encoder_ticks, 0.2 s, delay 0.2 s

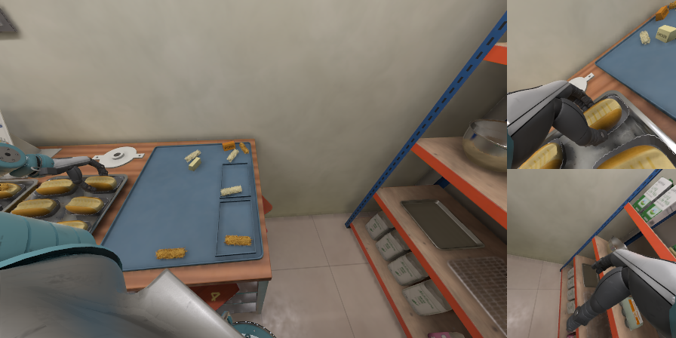R joints 77 57 -31 122 67 -107 45, 482 -299 271, 0 0 -100, 100 0 0, 96, tips 15 -12 123, 21 106 124, 4 106 125. L joints 117 129 -109 83 100 -50 -17, 214 718 43, 9 -15 -98, -85 -53 0, 44, tips 15 -15 124, 21 -74 125, 4 -74 124. Torso joints 252. Base. Head 32 44. Camera 161 43 490, 61 38 -69, 52 -85 0
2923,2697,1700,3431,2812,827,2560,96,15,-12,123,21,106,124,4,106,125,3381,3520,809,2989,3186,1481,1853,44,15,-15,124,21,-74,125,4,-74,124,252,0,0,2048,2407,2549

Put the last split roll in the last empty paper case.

2923,2697,1700,3431,2812,827,2560,96,15,-12,123,21,106,124,4,106,125,3403,3531,813,2962,3233,1429,1731,30,16,-20,124,21,-71,125,4,-73,124,252,0,0,2048,2405,2549
